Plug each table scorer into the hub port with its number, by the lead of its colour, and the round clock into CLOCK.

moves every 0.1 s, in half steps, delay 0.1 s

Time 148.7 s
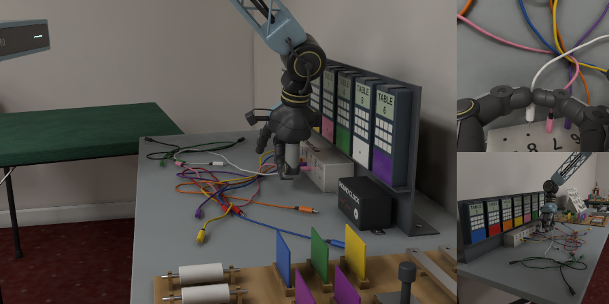C516 R526596541487596526486472595000t500488658i530602672m500508660r470603672e455450496

Rt500511493i500492504m500482488r500492504
Rt500510494i500494503m500484490
Ri500496501
Rr500499500
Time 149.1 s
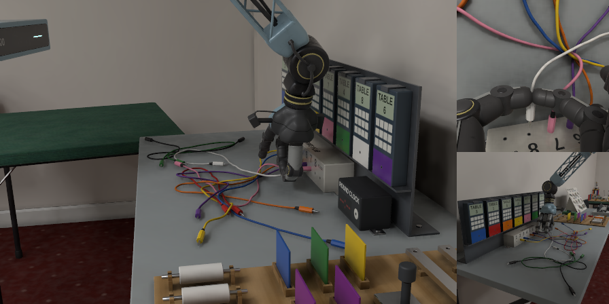C516 R526596541487596526486473595000t500488658i530595676m500508661r470595676e455450497

hold
R506500501
R520500502
R530502504
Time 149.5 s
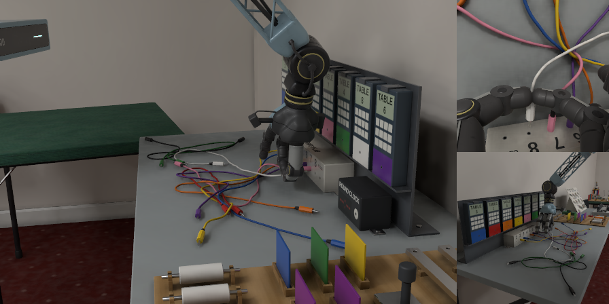C516 R527596541487596526486473595000t500488658i530593676m500508661r470594676e455450497

R523506505
R513508505
R509508504
R507506504
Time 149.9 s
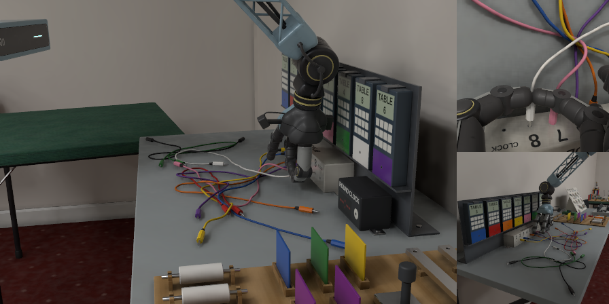C516 R532598542487596526486473595000t500488658i530594676m500508661r470594676e457454499

R507504504
R506500501i500501500m500483489
R508498500500498498500t500512492m500480487
R511496498t500514490m500477484
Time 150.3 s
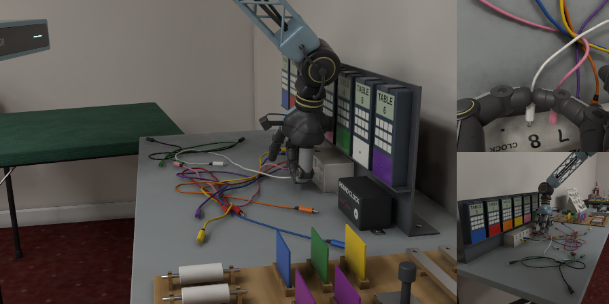C516 R532598542487596526486473595000t500488658i530594676m500508661r470594676e458455500

R511494498t500516489m500474481
R510492500t500518488m500472479
R510494500t500520486m500470476
Rm500469476
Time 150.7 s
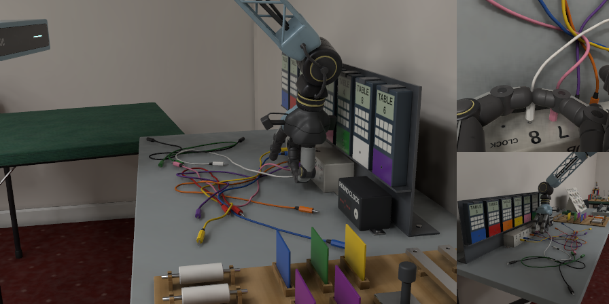C516 R533598542487596526485473595000t500488659i530595676m500508661r470594676e458456500

Rm500469475
hold
hold
R510496500500496498500
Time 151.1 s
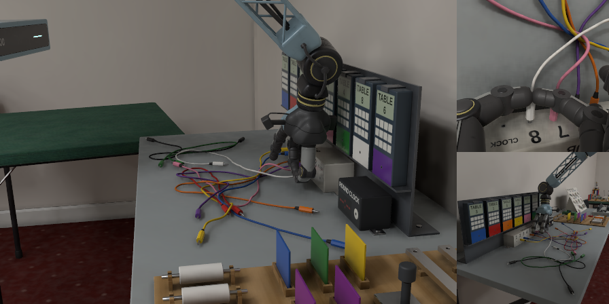C516 R533598542487596526485473595000t500488659i530595676m500508661r470594676e458456500

R516494501501494496500
R522494503501494496500
R528492502501494496500
R530490504
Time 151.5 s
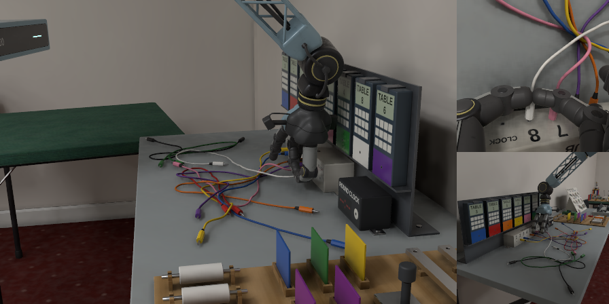C516 R534598542487596526482472594000t500488659i530595676m500508661r470594676e458456500

R524492503
R522492505
hold
hold
R512494501501498496500
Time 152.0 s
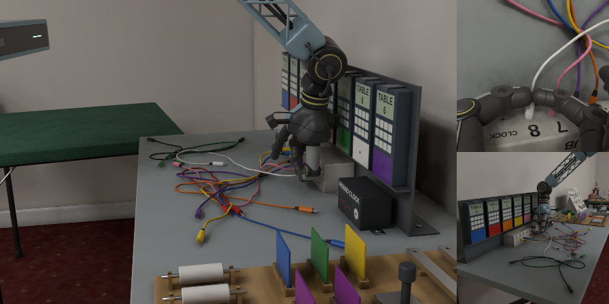C516 R535597542487596526481472594000t500488659i530595676m500508661r470594676e459457500

R502496498
R498498500
R496498499m500469475r500501500
R498496500t500514489i500508496m500478482r500508496
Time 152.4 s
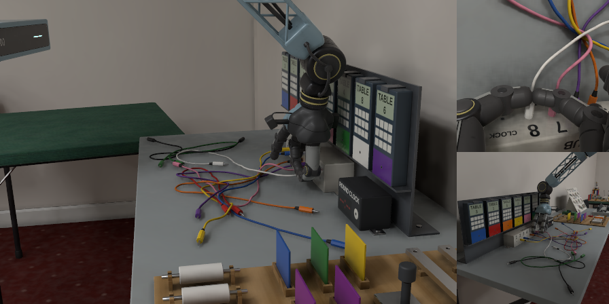C516 R535597542488596526479472594000t500488659i530595676m500508661r470594676e458456500

Rt500501496i500517491m500496493r500517491
Rt500492499i500525485m500509498r500523487
R498496500t500491500i500517489m500512499r500518489
R498492500t500491500i500514489m500513501r500514489
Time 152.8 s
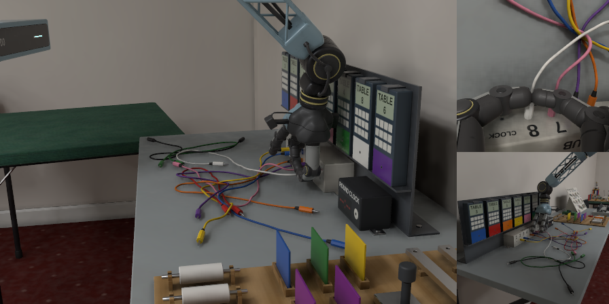C516 R535597542488596526479472594000t500486658i530611668m500509659r470610668e458456500

R496492499t500496500m500506501r500508493
R492486498m500501501
R488482499
R484480499m500499500r500505496
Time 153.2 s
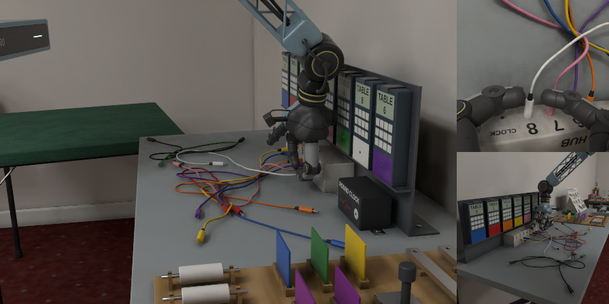C516 R534595542488596526479472594018t500479658i530624658m500520660r470620661e457454499

R482484498
R488490498
Rr500501499
hold
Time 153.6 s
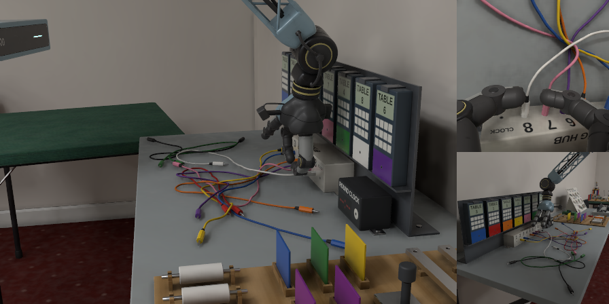C516 R531592541488596526479472594017t500479658i530624657m500519660r470625657e455450498

hold
R496488507498490500500
R492476521495480497500
R479474559493472496500
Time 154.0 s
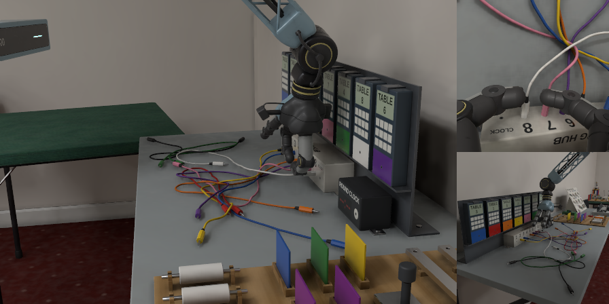C516 R531591542488596525477473593017t500479658i530624657m500519660r470625657e455449498

R466480593493466494500
R457492616493464494500
R455496617493466494500
R453500617495468495500
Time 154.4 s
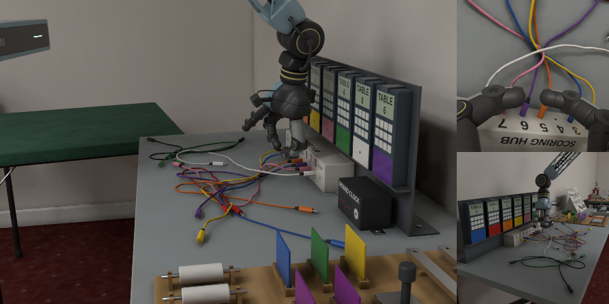C516 R525587558487598517455478587017t500479658i530624657m500519660r470625657e458441508

R453498617495468495500
R452500619495468495500
R454498619495468495500e514486579
R452500619497468493500e510488578
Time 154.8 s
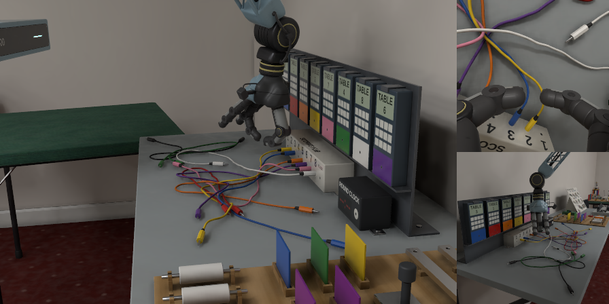C516 R515587583487599510435484575017t500479658i530624657m500519660r470625657e461435526

R453500617497468493500
R453498617497468493500
R455500617497468493500
R457512607499468494500
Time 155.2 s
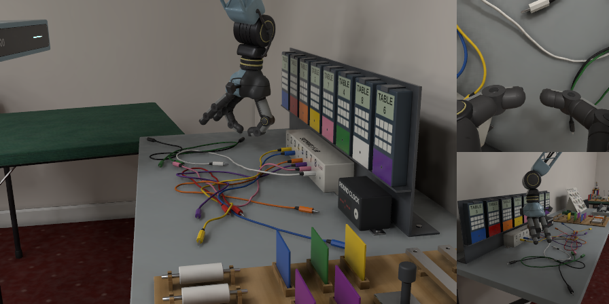C516 R505587607490599505419489558017t500479658i530624657m500519660r470625657e463432543

R460524594500468492500
R473534562499474494500
R487536530501484496500
R499524506500492498500
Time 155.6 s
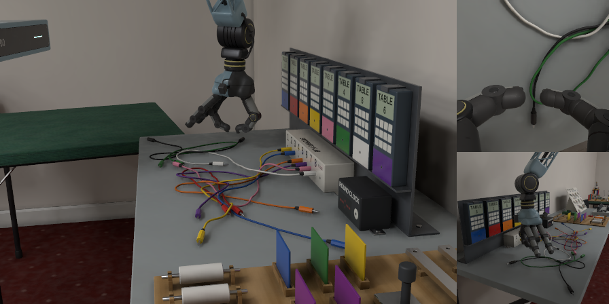C516 R497592626495600502408494539017t500479658i530624657m500519660r470625657e463434560

hold
hold
hold
R507504516
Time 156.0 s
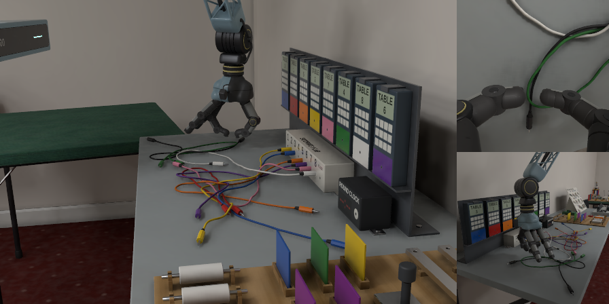C516 R497595627495600502407495535017t500479658i530624657m500519660r470625657e464436562

R513510535500502500500
R520516558
R525518565500502500500
R520524551
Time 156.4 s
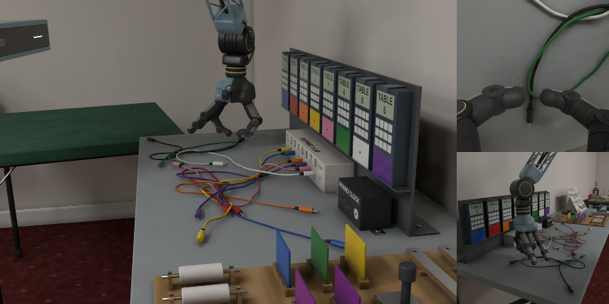C516 R500597634495600502407495536017t500479658i530624657m500519660r470625657e465440566

R511528527
R504528509
R502524502
R500516500
